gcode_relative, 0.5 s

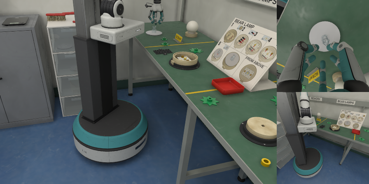R 49 568 905, 0 2 -100, 77 64 2, 46, tips 0 -31 147, 30 -10 146, 18 25 147, -18 25 147, -29 -9 147. Base. Camera 1034 -1137 1387, -48 71 -51, 82 57 2

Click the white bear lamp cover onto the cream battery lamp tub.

G91 G1 X-9.4 Y8.9 Z0.7 A-0.8 B-0.3 C1.5 S45.7
